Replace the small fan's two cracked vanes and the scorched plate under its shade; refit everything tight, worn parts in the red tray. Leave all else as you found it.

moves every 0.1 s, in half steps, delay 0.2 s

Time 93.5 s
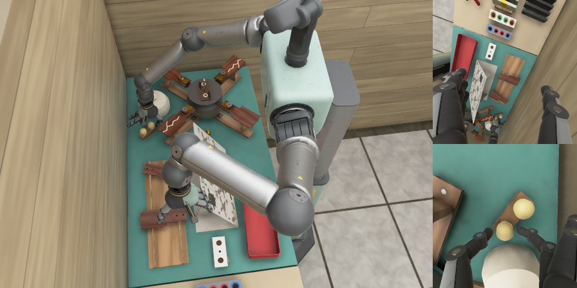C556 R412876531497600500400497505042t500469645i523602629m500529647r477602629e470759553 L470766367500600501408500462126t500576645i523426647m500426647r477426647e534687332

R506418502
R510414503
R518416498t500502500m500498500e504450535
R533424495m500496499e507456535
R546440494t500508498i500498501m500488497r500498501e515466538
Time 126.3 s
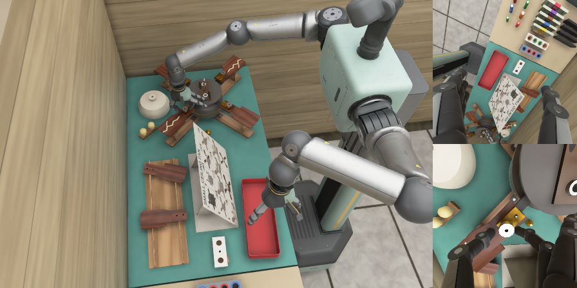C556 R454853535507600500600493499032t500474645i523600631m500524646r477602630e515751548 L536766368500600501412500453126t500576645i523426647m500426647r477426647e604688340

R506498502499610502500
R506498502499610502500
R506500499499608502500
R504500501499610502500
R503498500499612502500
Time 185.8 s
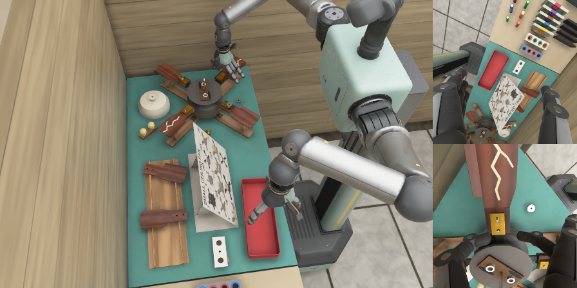C556 R499850592501600499581498441039t500469629i523601630m500527630r477599633e558736609 L536766369500600500412500453126t500576645i523426647m500426647r477426647e603688340

R493502503500504500500
R496500502r500504497
R499500502502502501500
R500500503
hold
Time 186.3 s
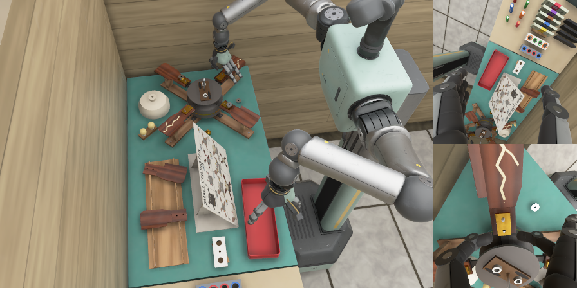C556 R497850593501600499579498439038t500471629i523601630m500527630r477602630e556737608 L536766369500600500412500453126t500576645i523426647m500426647r477426647e603688340

hold
R503500500
R503510500
R504522498
R504528498
R501526498
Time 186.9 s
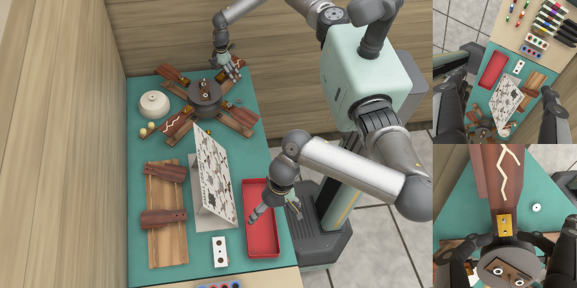C556 R497852593501600499579499438038t500471629i523601630m500527630r477601630e555738608 L536766369500600500412500453126t500576645i523426647m500426647r477426647e603688340

R501520498
R502512501
R502504501
R503500500
hold
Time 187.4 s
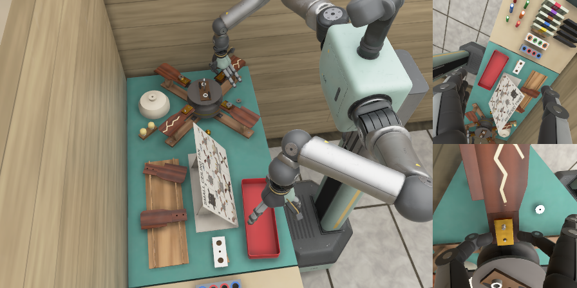C556 R497858593501600499579499438038t500471629i523601630m500527630r477601630e554740607 L536766369500600500412500453126t500576645i523426647m500426647r477426647e603688340

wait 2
R501500498
R501502498
R503504500
R503504500
hold
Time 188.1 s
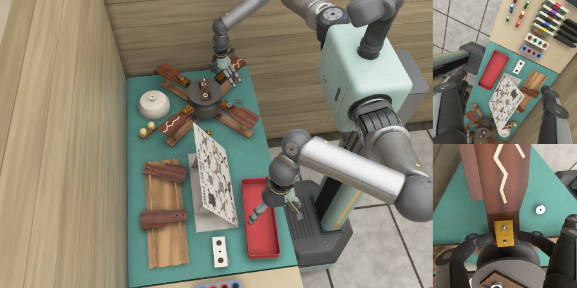C556 R497859593501600499579499438038t500471629i523601630m500527630r477601630e554740606 L536766369500600500412500453126t500576645i523426647m500426647r477426647e603688340

R501502498
R501504498
R503504500
R503502500
R503498500
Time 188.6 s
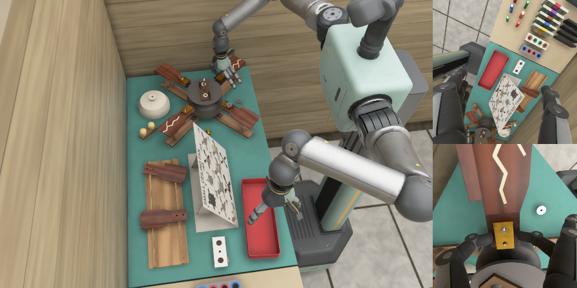C556 R497860593501600499579499438038t500471629i523601630m500527630r477601630e553741606 L536766369500600500412500453126t500576645i523426647m500426647r477426647e603688340

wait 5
R503500500
R503506500
R503508500t500503500m500497500
R503506500t500506500m500493500
R503504500t500510501m500490501
Rt500510501m500489501
